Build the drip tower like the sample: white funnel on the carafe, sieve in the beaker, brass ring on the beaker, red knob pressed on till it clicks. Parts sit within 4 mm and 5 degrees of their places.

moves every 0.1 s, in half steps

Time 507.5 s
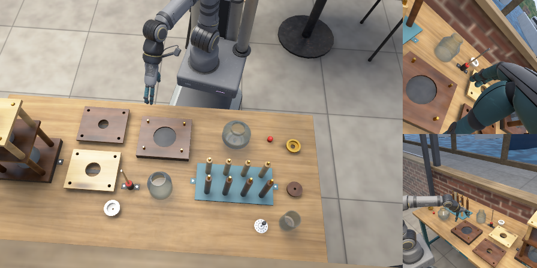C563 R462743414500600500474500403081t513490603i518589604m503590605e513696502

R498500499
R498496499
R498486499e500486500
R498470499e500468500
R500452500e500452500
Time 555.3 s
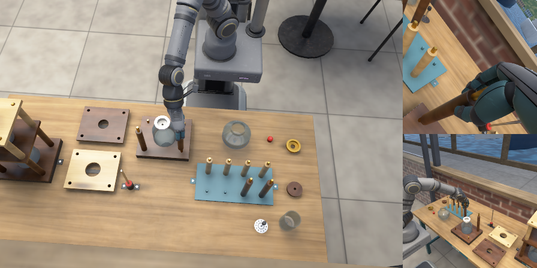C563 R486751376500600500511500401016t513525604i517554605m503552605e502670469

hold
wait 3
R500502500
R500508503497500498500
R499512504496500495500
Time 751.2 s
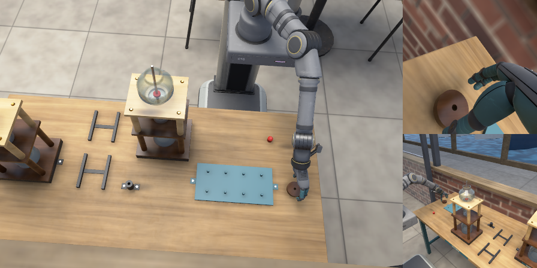C563 R597790339500600500511500401074t513496605i518583605m503583605e586696428

R498548499
R498544499
R498528499
hold
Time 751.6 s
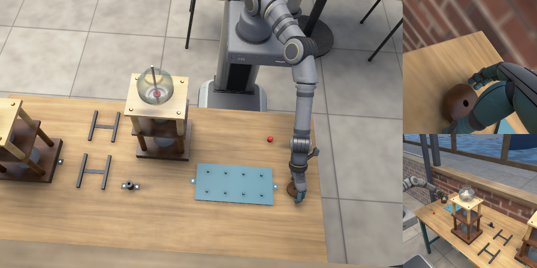C563 R597796339500600500511500401074t513496605i518583605m503583605e585703428

hold
R499500502
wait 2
Rt500504500i500495500m500495500
hold
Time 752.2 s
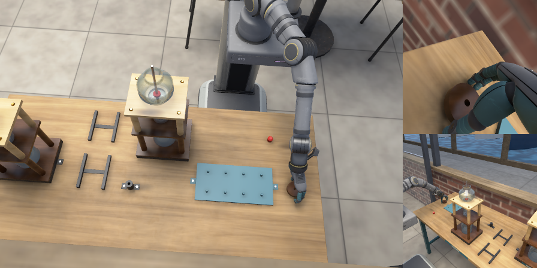C563 R597797339500600500511500401070t513498605i518580605m503580605e585703428

Ri500495500m500495500
Rt500503500i500495500m500495500
Rt500503500i500495500m500495500
Ri500495500m500495500
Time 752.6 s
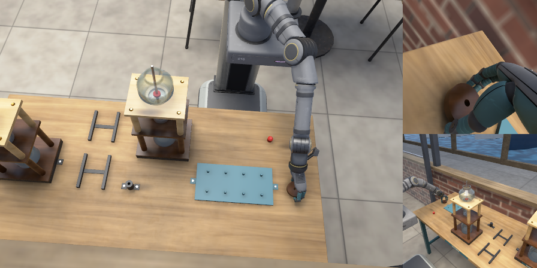C563 R597797339500600500511500401060t513502605i518574605m503574605e585703428

Rt500503500i500495500m500495500
Ri500495500m500495500
Rt500503500i500495500m500495500
Rt500498500i500501500m500495500
Rt500506500i500496500m500499500
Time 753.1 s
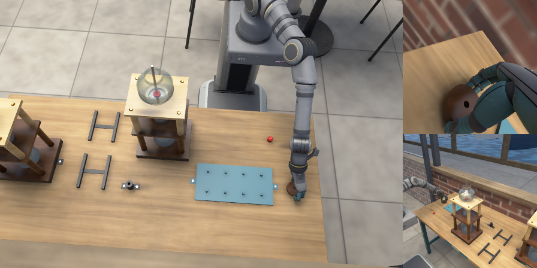C563 R597797339500600500511500401055t513501605i518570605m503569605e585703428

Rt500515500i500492499m500497499
Rt501523499i499487499m500495499
hold
Rt501521498i499486498m500492499
hold
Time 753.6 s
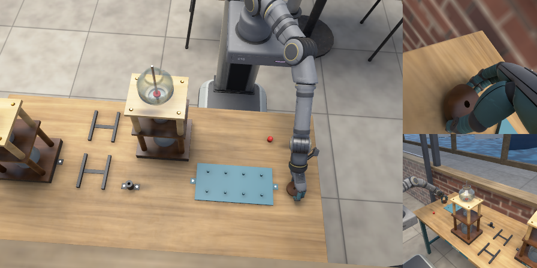C563 R597797339500600500511500401052t513505605i518569606m503569605e585703428

R497490500
R497476500
R494456501
R488440503
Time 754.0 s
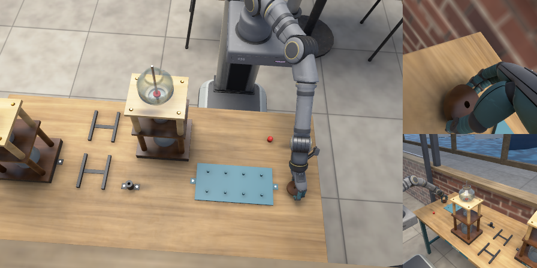C563 R597794339500600500511500401051t513504605i518568605m503569605e585701428

R472422507
R454406515500502500500
R433396523501504498500
R418392529501506498500e457382521
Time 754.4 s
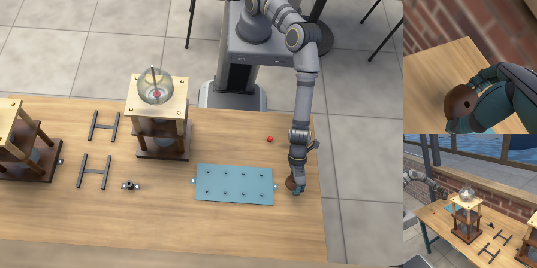C563 R591780341500600500510500401051t513504605i518568605m503569605e582685428

R406394532501506498500
R399396535500506500500
R397398535502508501500
R395400537502508501500
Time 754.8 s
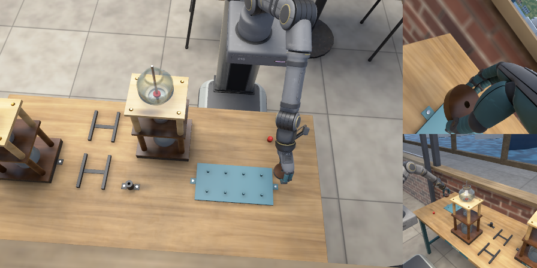C563 R576764346500600499507499400051t513504605i518568605m503569605e572668433

R395400537502510501500
R394400536500510500500
R394400536500510500500
R397400535501510498500
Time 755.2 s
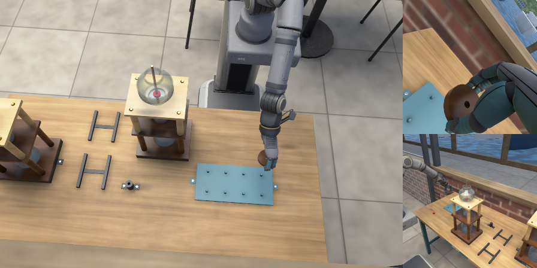C563 R559747352500600499501499400051t513504605i518568605m503569605e566655441

R397400535503510500500
R398400536503512500500t499521498m501493498
R397402535502512501500
R397402535500512500500
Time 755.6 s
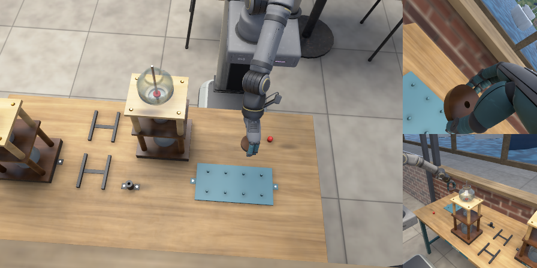C563 R543731358501600500495500400051t512504605i518568605m503569605e562648450

R395402534500512500500
R394402536500512500500
R395402537502512501500
R395402537502512501500
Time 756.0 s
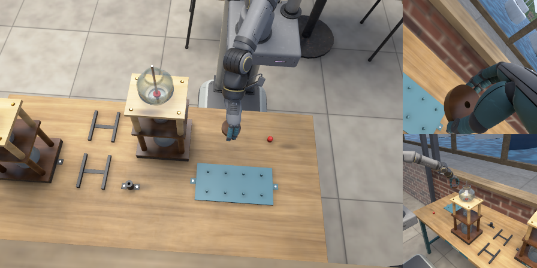C563 R526716364501600500489500401051t512504605i518568605m503569605e558643457

R397402538500514500500t502521498m501493499e484490521
R396404540500514500500
R397404541500514500500
R396404542500514500500
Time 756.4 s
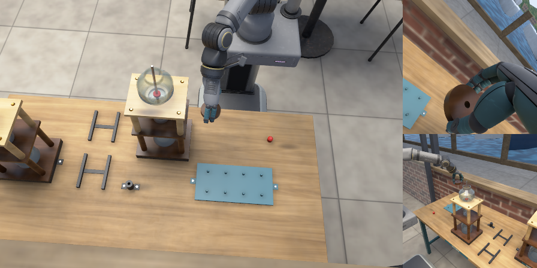C563 R509700370500600500481500402051t512504605i518568605m503569605e555642460

R397404545500514500500
R399406549500514500500
R399408552500516500500
R398410554502516501500
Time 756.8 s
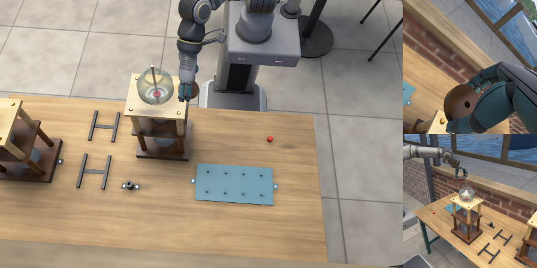C563 R493685378501600500474500404051t512504605i518568605m503569605e550642461

R398418554502516501500
R398428554500516500500
R403444550500514500500
R413460543500514500500
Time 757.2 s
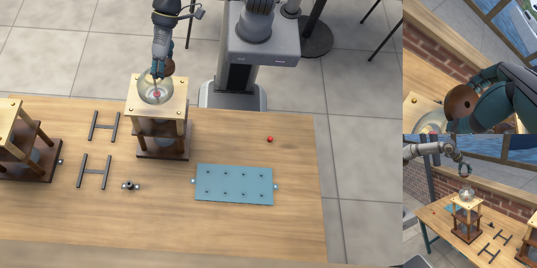C563 R477672387501600500465500406051t512504605i518568605m503569605e543645458

R436476532
R462488517500506500500
hold
hold
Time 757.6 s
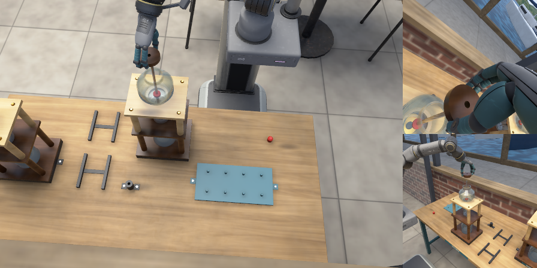C563 R468669391501600500461500408051t512504605i518568605m503569605e538647456

Rt503521498
R500500500
R500502500
R503510502
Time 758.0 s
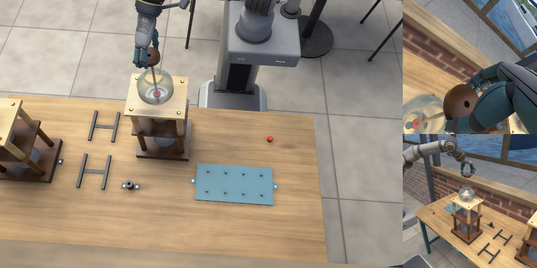C563 R468669391501600500461500408051t514504605i518568605m503568605e538647456

R508522503
R508528503
R506530502
R504520501t500521498
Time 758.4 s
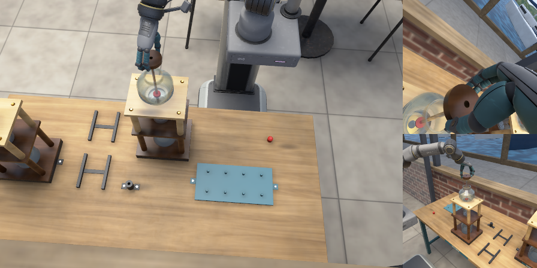C563 R469673391500600500461500408051t514504605i518568605m503568605e540646458

hold
hold
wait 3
R498500499
R498502499
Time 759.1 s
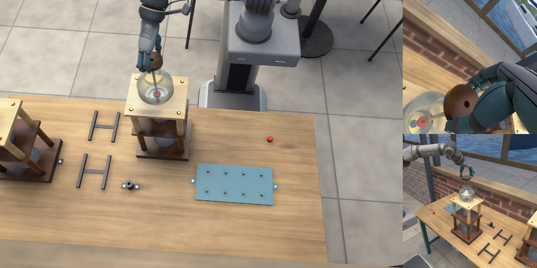C563 R469674391500600500461500408051t514504605i518568605m503568605e541645458

R498504499t499521498
R498508499
R498510499
R500514497
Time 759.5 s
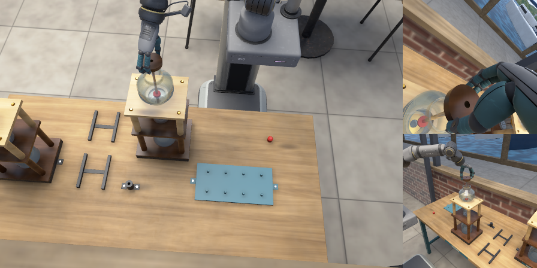C563 R469676391500600500461500408051t512504605i518568605m503569605e541645458

R501514498
R501516498
R500514500
R500514500
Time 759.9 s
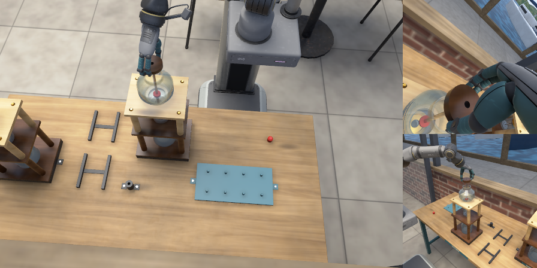C563 R469678391500600500461500408051t512504605i518568605m503569605e541645458

R500514500
R500514500
R500516500
R498516499
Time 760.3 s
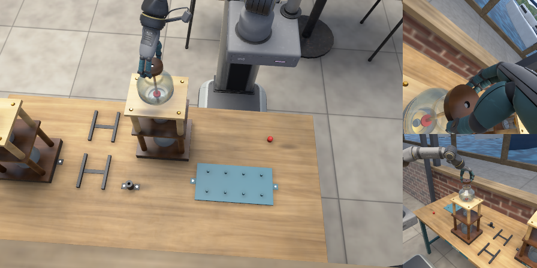C563 R469681391500600500461500408051t512504605i518568605m503569605e542645459

R498516499
R500514500
R500516500
R500514500
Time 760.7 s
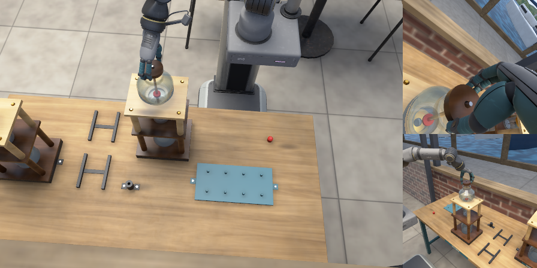C563 R469683391500600500461500408051t512504605i518568605m503569605e542645459

R500514500
R500514500
R501514498
R500514497t502521498m500493499
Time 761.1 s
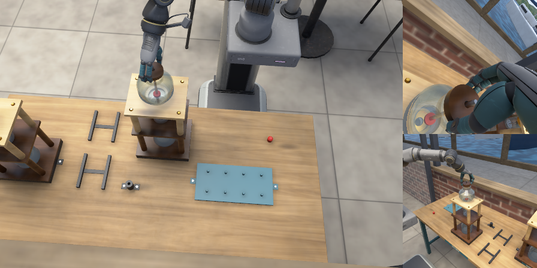C563 R469686391500600500461500408051t512504605i518568605m503569605e542645459

R500516497
R500516500
R500514500
R501510498
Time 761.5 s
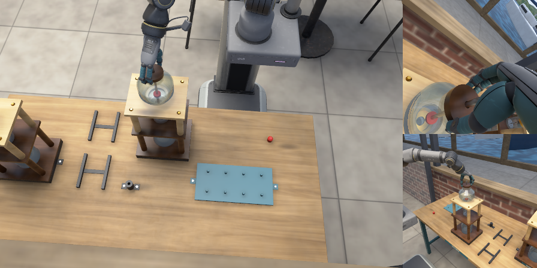C563 R469688391501600500461500408051t513504605i518568605m503569605e542645459

R501506498
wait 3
Rt500511500i500493500m500496500
R498504499t501500500i500499500m500499500
Rt500499500i500501500m500501500
Rt500499500i500502500m500502500
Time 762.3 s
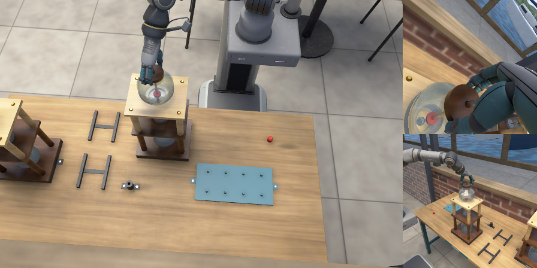C563 R469689391500600500461500408054t513502605i518569605m503569605e542645459

R500502500t500499500i500502500m500503500
R500498500t500498500i500503500m500503500
R500486500t500492500i500511500m500510500
R500472500t500494500
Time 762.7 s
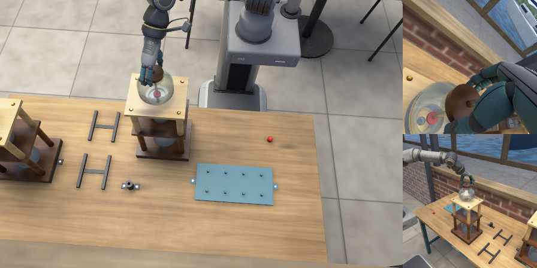C563 R469689391500600500461500408063t513499605i518574606m503574606e542645459

R500458500t500498500m501507500
R498454499
R500464500
hold
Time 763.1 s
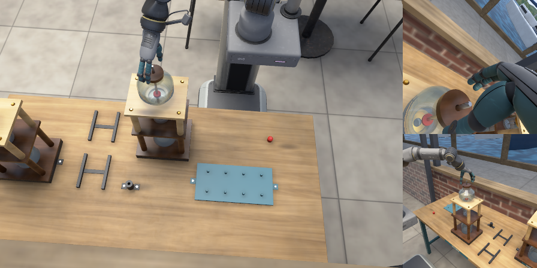C563 R469682391500600500461500408072t513497605i518581606m504581606e542645459

hold
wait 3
R500500497
R500502497
Re503502492
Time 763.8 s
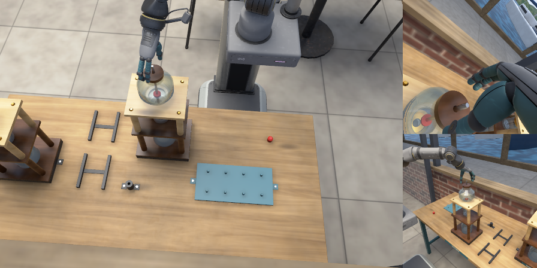C563 R469681391500600500461500408071t513497605i518581606m504581606e542645459

hold
R501500498
hold
hold
hold
